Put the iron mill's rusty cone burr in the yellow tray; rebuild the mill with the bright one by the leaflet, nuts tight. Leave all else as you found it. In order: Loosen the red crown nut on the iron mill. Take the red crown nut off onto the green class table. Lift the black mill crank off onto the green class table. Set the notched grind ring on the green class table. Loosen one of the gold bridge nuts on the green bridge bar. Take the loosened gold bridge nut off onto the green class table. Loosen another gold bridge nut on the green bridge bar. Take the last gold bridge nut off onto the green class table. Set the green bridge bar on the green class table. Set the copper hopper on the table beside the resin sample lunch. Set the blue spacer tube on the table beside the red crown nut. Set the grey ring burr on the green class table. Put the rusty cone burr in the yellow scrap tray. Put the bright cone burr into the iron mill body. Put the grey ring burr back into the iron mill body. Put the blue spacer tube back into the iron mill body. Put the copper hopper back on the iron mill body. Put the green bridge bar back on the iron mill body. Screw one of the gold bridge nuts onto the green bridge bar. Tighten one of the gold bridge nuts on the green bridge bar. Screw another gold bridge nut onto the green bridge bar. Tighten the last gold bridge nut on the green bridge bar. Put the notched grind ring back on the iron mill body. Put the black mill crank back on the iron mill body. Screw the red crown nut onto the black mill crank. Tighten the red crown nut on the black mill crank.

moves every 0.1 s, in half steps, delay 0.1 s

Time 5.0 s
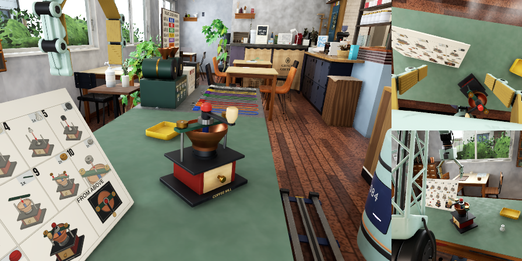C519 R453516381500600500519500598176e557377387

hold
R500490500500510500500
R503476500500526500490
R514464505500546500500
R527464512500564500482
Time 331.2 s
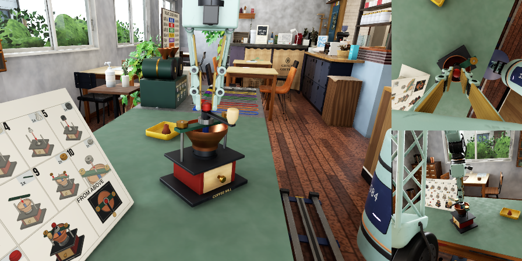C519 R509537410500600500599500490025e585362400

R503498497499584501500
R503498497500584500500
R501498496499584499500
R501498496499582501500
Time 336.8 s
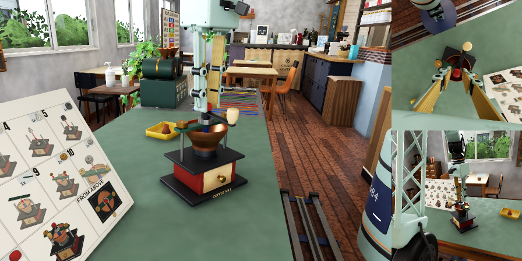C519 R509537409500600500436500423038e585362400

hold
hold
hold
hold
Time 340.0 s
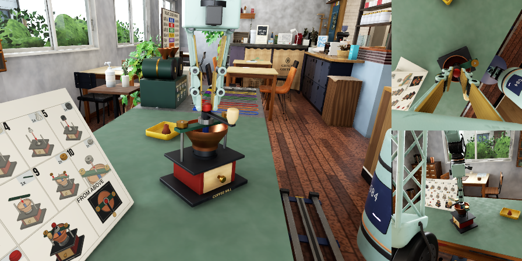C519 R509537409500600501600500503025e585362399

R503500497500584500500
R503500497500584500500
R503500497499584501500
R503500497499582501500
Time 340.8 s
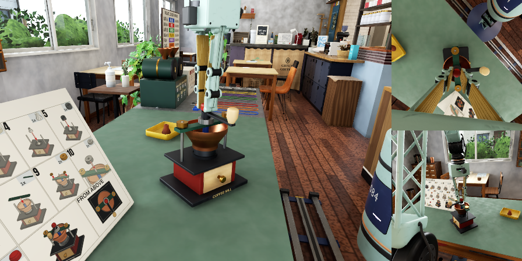C519 R509537409500600500535500406025e585362400

R501498499500542500500
hold
hold
R501498499500500500513
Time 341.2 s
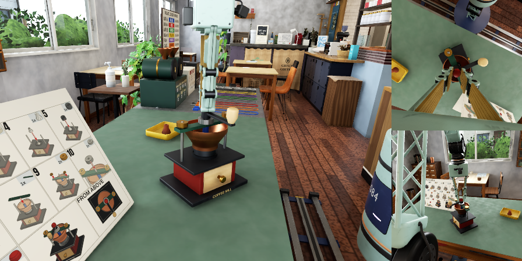C519 R509537409500600500509500400025e585362400

hold
hold
hold
R499502501500498500500
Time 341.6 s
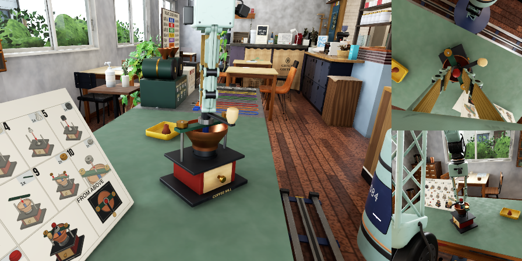C519 R510537409500600500509500400039e585362399

R500502500500474500500
R500500500500442500500
R500500500500422500500
R500500500500418500500
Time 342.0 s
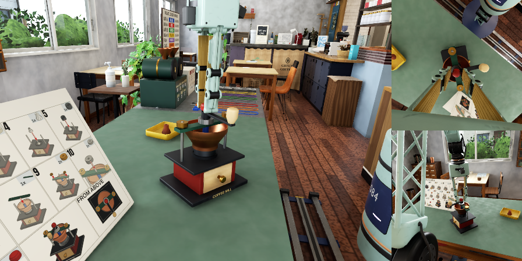C519 R509537409500600500537500407038e585362400

R500500500500416500500
R500500500500418500500
R500500500500418500500
R500500500500418500500
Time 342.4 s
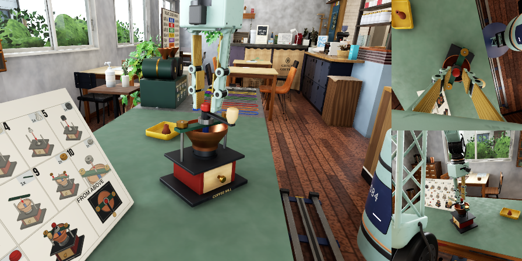C519 R509537409500600500585500447038e585362400

R500500500500418500500
R500500500500418500500
R500500500500416500500
R501500501500416500500
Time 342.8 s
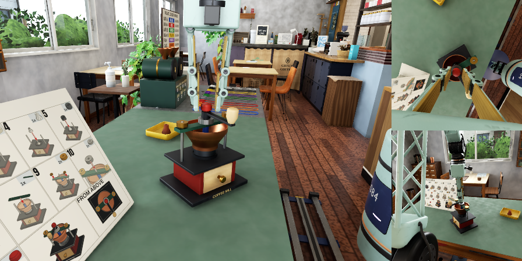C519 R509537409500600500600500507038e585362400

R500500500500418500500
R500500500501418499500
R500500500501418499500
R500500500500418500500
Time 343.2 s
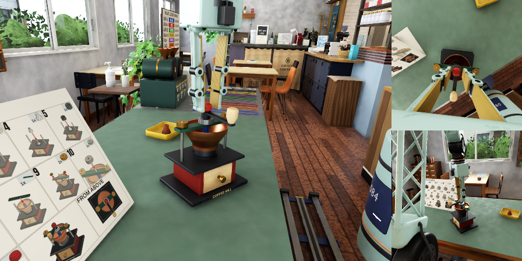C519 R510537409500600500577500564038e585362400

R500500500500418500500
R500498500500418500500
R499500499500418500500
R500500500500420500500
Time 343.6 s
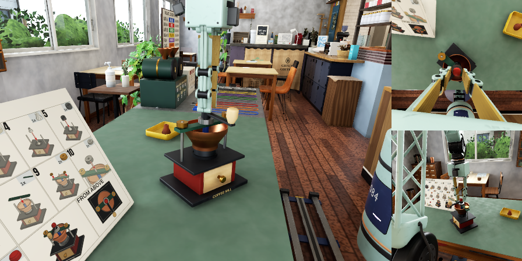C519 R509537409500600500524500597038e585362400

R500500500500442500500
R499500501500476500500
hold
R500500500500502500462
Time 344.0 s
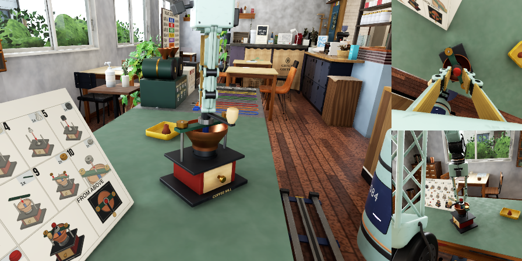C519 R509537409500600500490500600038e585362400

hold
hold
hold
hold
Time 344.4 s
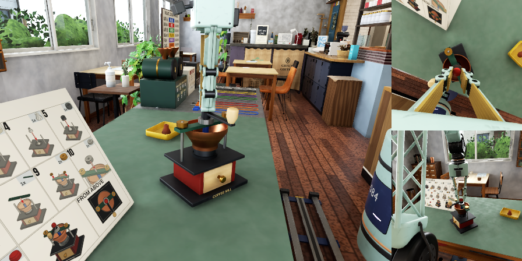C519 R509537409500600500491500600026e585362400

hold
hold
R500500500500524500500
R500500500500556500500
R500500500500574500500
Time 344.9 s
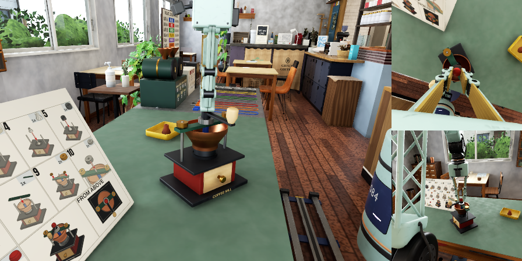C519 R509537409500600500504500600025e585362400

R500500500500576500500
R500500500500576500500
R500500500500578500500
R501500501500580500500
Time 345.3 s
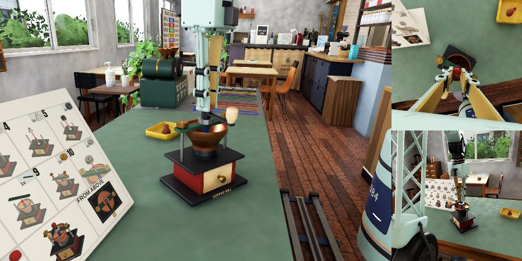C519 R509537409500600500558500581025e585362400

R501500501500578500500
R501500501500578500500
R501500501500578500500
R501500501500578500500
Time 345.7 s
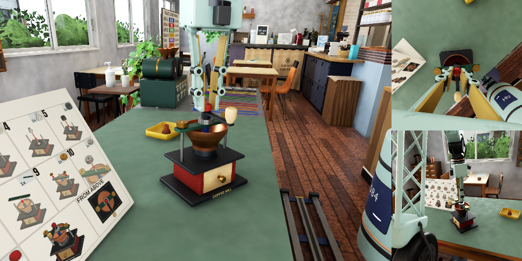C519 R509537409500600500594500534025e585362400

R503500503500578500500
R503500503500578500500
R503500503500578500500
R504500501500578500500
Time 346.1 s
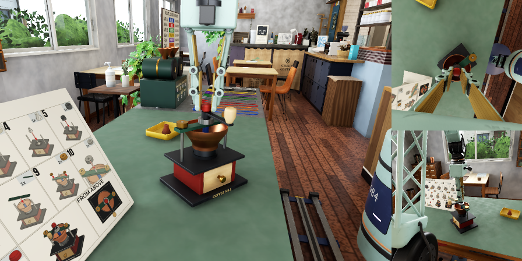C519 R509537409500600500597500476025e585362400

R504500501500578500500
R504500501500558500500
R504500501500528497500
hold
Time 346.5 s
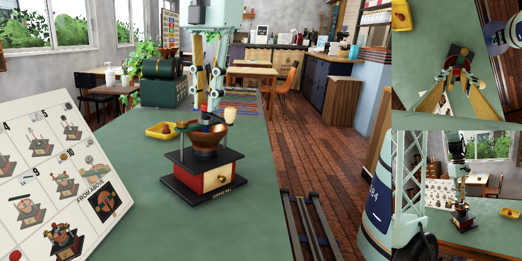C519 R509537409499600500577501436027e585362400

hold
R503500500500502500518
hold
R503500500
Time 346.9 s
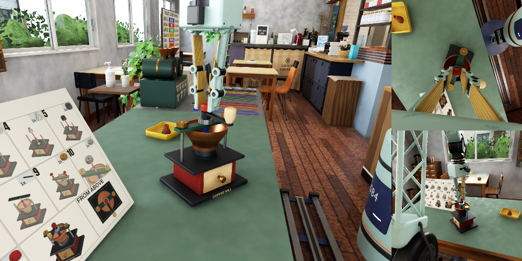C519 R509537409499600500576500435033e585362400

hold
R500496500
R500482500
R500464500
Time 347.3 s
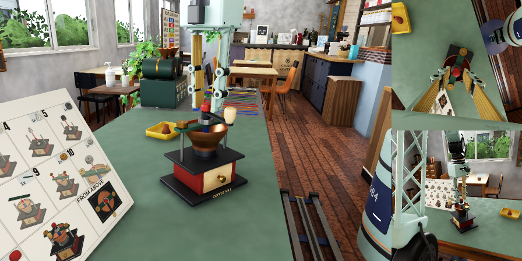C519 R509536409500600500575500434045e585362400

R500442500
R504426498500498500507
R516418498
R531426496500500497526
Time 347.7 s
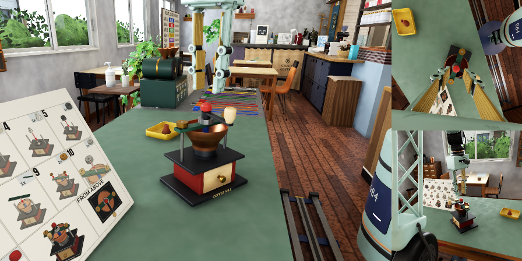C519 R510523409499600500576501435051e595358398

R552442495
R565460493500500497519
R556476493
R537488496
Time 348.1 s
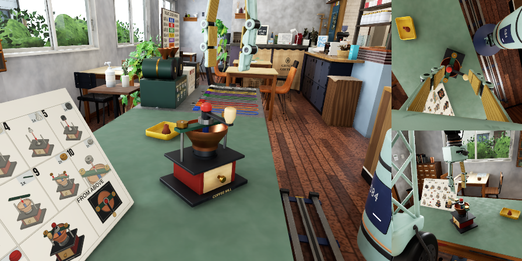C519 R521511408499600500576501435080e611353396

R516496498
hold
R499502499
hold
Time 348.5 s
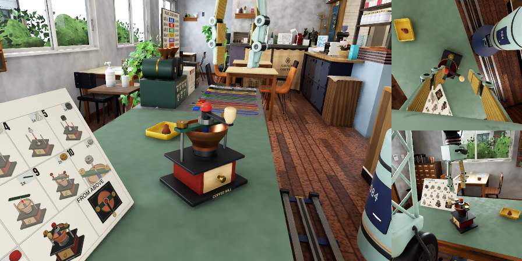C519 R524510407500600500576500435080e617352396

hold
hold
hold
hold
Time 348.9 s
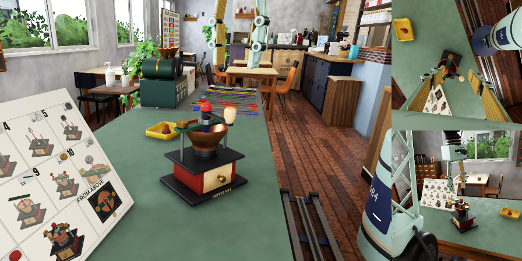C519 R524510407500600500576500435080e616352396

hold
hold
hold
hold
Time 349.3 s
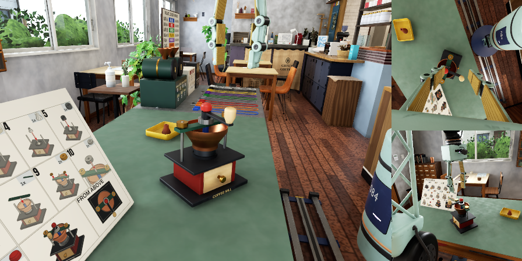C519 R524510407500600500576500435080e616352396

hold
hold
hold
hold
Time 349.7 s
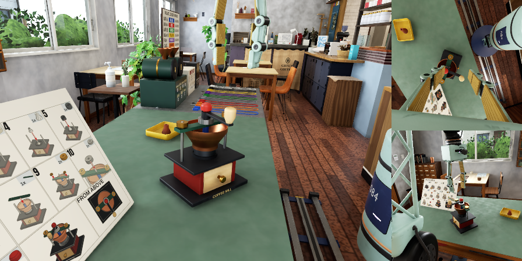C519 R524510407500600500576500435080e616352396

done
